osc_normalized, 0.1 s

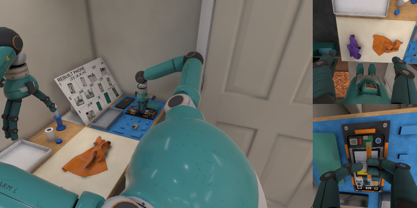R 375 -551 17, 1 -8 -100, 0 100 -8, 6, tips 0 -13 129, 12 11 128, -12 11 129. L 480 46 313, 0 0 -100, 0 -100 0, 126, tips 0 75 145, 12 -74 147, -12 -74 147. Base. Camera -37 379 664, 29 -81 -50, -94 -34 2

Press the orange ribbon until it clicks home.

[0.003, 0.002, 0.019, 0.000, 0.000, 0.000, 0.64, 0.000, -0.047, 0.002, 0.000, 0.053, -0.003, 0.000, 0.053, 0.000, 0.000, 0.000, 0.000, 0.000, 0.000, 0.000, -1.00, 0.000, 0.000, 0.000, 0.000, 0.000, 0.000, 0.000, 0.000, 0.000, 0.000, 0.000, 0.000]
